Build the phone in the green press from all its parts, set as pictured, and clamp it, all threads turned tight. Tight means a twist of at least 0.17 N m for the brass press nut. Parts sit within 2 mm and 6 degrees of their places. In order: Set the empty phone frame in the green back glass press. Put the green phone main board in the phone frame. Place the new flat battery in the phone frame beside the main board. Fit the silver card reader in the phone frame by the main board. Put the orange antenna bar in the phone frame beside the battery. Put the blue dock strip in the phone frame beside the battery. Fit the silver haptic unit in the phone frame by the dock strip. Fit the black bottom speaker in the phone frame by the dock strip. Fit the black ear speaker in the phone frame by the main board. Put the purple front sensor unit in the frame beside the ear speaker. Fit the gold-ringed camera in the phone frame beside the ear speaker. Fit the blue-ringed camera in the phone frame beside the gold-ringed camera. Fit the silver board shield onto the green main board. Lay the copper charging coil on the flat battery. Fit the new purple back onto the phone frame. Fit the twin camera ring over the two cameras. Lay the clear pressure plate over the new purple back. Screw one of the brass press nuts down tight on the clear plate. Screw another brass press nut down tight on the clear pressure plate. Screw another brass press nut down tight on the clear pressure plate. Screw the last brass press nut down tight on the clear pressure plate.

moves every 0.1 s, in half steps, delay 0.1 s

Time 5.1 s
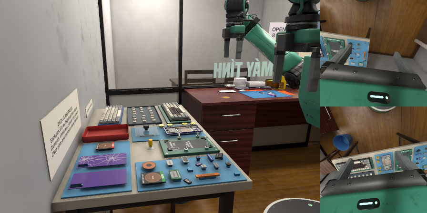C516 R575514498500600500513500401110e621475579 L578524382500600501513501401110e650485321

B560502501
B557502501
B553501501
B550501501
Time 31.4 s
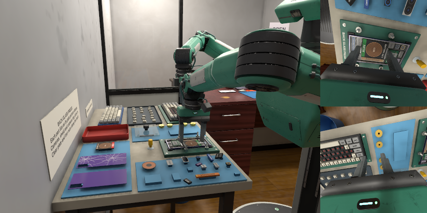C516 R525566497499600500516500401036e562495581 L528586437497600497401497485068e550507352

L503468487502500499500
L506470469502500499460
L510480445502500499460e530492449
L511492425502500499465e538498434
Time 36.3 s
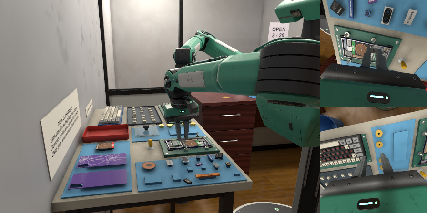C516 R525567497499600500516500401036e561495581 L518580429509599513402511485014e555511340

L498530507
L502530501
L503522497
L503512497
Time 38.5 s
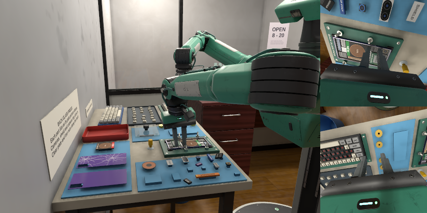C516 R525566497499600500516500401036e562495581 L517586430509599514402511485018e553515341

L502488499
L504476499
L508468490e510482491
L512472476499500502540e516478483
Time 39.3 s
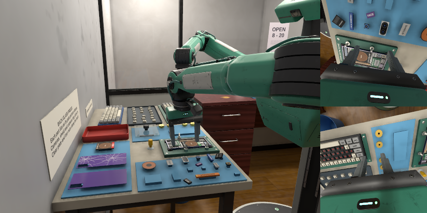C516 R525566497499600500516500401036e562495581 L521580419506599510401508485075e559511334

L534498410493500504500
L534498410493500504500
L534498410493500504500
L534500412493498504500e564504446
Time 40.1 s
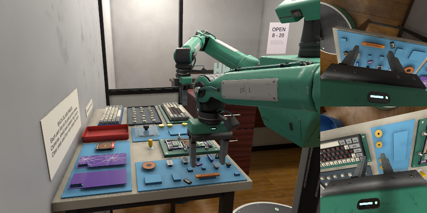C516 R525566497499600500516500401036e562495581 L532581385499600501401499484075e583512309

L503526495
L502522499
L502512501
hold
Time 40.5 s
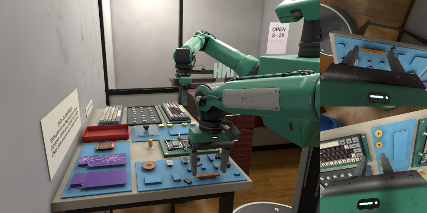C516 R525566497499600500516500401036e561495581 L532586384499600501401499484075e584514308

hold
hold
L500508500
L500514500
L502512499
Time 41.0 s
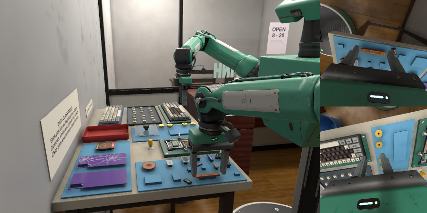C516 R525566497499600500516500401036e561495581 L532587384499600501401499484075e584515308

hold
hold
L502498499500500500497
hold
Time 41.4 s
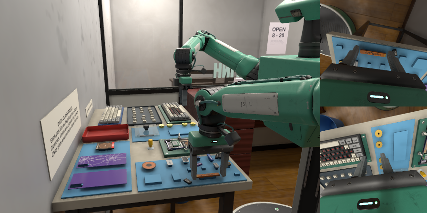C516 R525566497499600500516500401036e561495581 L532588384499600501401499484075e583515308

hold
L502498501501500502497
hold
L502498499500500500497
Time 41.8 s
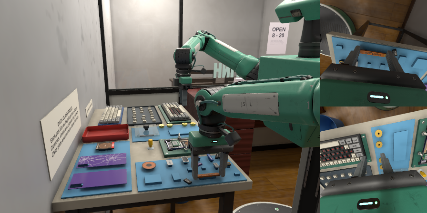C516 R525566497499600500516500401036e561495581 L532588384499600501401499484069e584516308

hold
hold
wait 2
L501486502
L501474502
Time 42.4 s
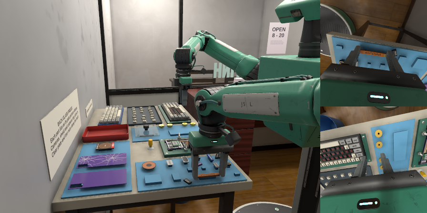C516 R525566497499600500516500401036e561495581 L532588384499600501401499484068e584516308

L501460504
L501456510498500501500
L499466527e481472522
L495482545496500499500
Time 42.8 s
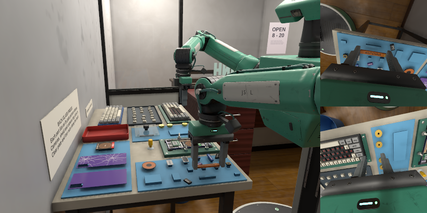C516 R525566497499600500516500401036e561495581 L532580385499600500401499484068e584513308

L491492569494500500500
L490496586494500500500
L490498594494500500500
L490498594494500500500e427482584
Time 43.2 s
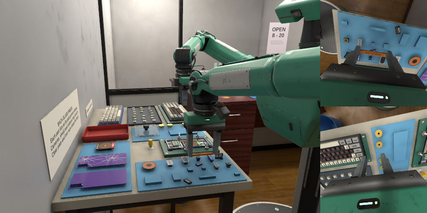C516 R525566497499600500516500401036e561495581 L530579401500600496401499484068e573508319

L490500596494502502500e433480588
L488498596494502502500e437484591
L488498594494500500500e442488594
L490498594496500499500e449494594
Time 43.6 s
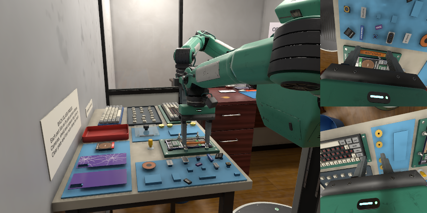C516 R525566497499600500516500401036e561495581 L528579421499600491401498485068e559504338

L491498589496500501500e456496590
L491500581494500502500e461500587
L494504562e472502572
L497510542498500501500
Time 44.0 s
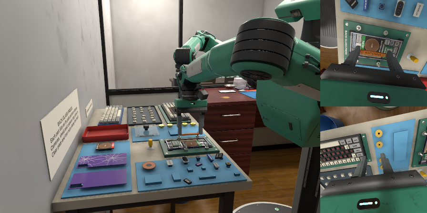C516 R525566497499600500516500401036e562495581 L526579439500599487401498485068e550502358

L499518519498500501500
L500528506
L502528499
L501522498
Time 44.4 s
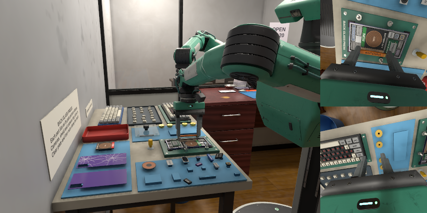C516 R525566497499600500516500401036e561495581 L525584444500599485401497485068e547504365

L501510498
L502502499
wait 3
L504500499
L504502499
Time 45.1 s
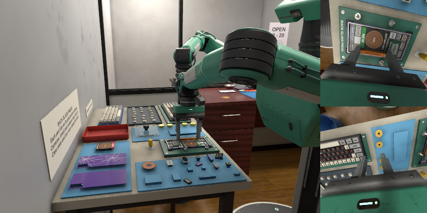C516 R525566497499600500516500401036e562495581 L525586444500599485401497485068e546506365

L502502499
L502502499
L502502499
L504502501
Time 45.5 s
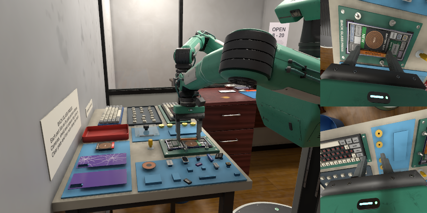C516 R525566497499600500516500401036e562495581 L526587444500599485401497485068e546506365

L505500503
hold
L502498499502500499504
L502498499
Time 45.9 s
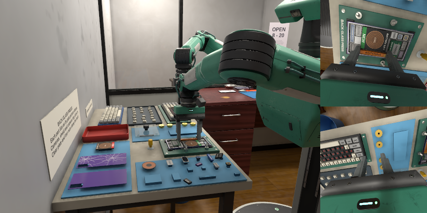C516 R525566497499600500516500401036e561495581 L526587444500599485401497485068e546506366

hold
L504492499
L504486499
L502488499
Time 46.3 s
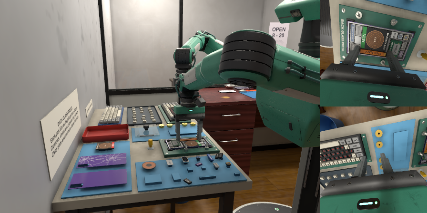C516 R525566497499600500516500401036e562495581 L526587444500599486401498485072e546506365

hold
hold
L501498498
hold
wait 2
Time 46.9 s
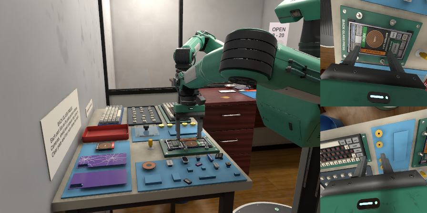C516 R525566497499600500516500401036e562495581 L526586444500599486401498485072e546506365

L503498497
hold
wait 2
L502488499
L501478498
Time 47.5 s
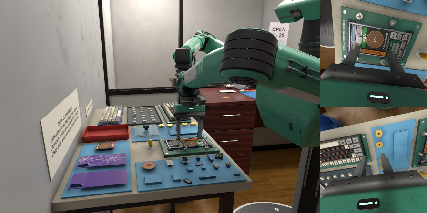C516 R525566497499600500516500401036e562495581 L526586444500599486401498485072e546506365

L506470490
L512472476502500501460e515484471
L521482455506500500460e523488446
L529492438508500500460
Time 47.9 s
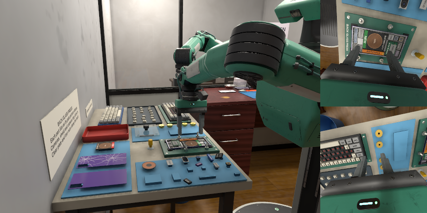C516 R525567497499600500516500401036e562495581 L527580441499599487401497485060e548503362

L533498429510500499466
L534498427511500501500
L534498427509500502500e547508413
L535498429508500500500e551508418
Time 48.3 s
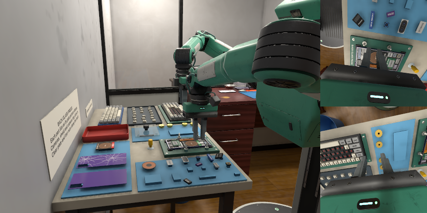C516 R525566497499600500516500401036e562495581 L534580426499600495401498485015e555504344

L530502436508500500500e550514423
L525506446508500500500e544516439
L516514467e525518460
L508524485e505518486
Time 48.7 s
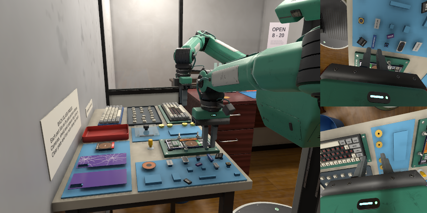C516 R525566497499600500516500401036e562495581 L539581413499600501401499485015e565506328

L503526497
L500520500
L502510499
hold
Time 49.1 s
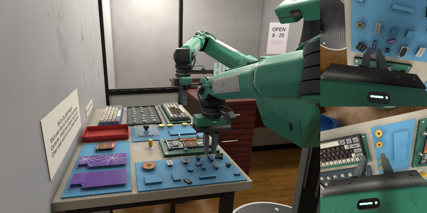C516 R525566497499600500516500401036e562495581 L539586413499600500401499485015e566509326

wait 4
L501500502
hold
hold
hold
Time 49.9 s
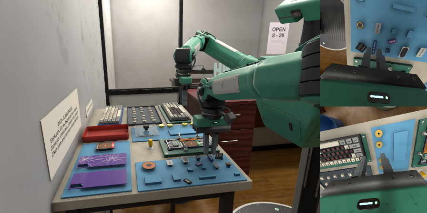C516 R525566497499600500516500401036e562495581 L539586413499600500401499485015e565509326

L502508499
L502514499502500499500
L502512499
hold
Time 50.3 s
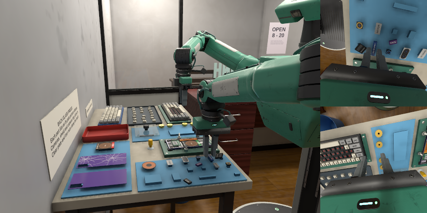C516 R525566497499600500516500401036e562495581 L539588413499600501401500485015e565510326

hold
L502498499500500500497
hold
L502498499500500500497
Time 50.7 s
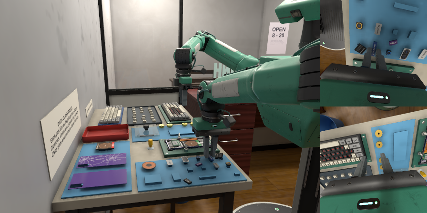C516 R525566497499600500516500401036e562495581 L539589413499600501401500485012e565511326

L502498499
L502498499500500500497
hold
hold
hold
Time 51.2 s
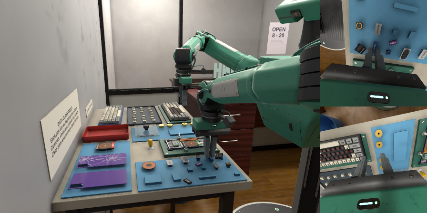C516 R525566497499600500516500401036e562495581 L539589413500600501401500485008e565511326

L502488499
L502474499
L501460504
L503456512499500498500
L504466530498500492500e482478527
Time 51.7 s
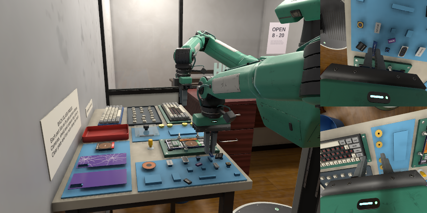C516 R525566497499600500516500401036e562495581 L539584413500600501401500484008e566509326

L505482548499500488500e467484546
L504494561499500488500
L505498567499500488500
L506498569499500488500
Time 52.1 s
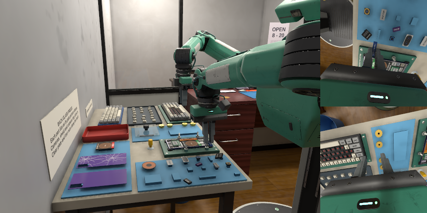C516 R525566497499600500516500401036e561495581 L540579422507600500401506485008e560505335

L505500565501500487500
L505504557501498487500e467508554
L506510544499498490500
L504520524500500494500
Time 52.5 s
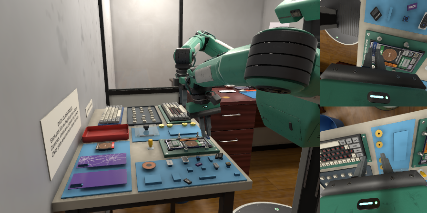C516 R525566497499600500516500401036e561495581 L541580436516599499403516484008e552507348

L502530508
L502530499
L501522498
L503512497
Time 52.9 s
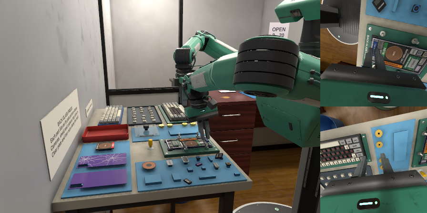C516 R525566497499600500516500401036e561495581 L541585439519598499403519484008e549510351

hold
hold
hold
L501500498
L501502498
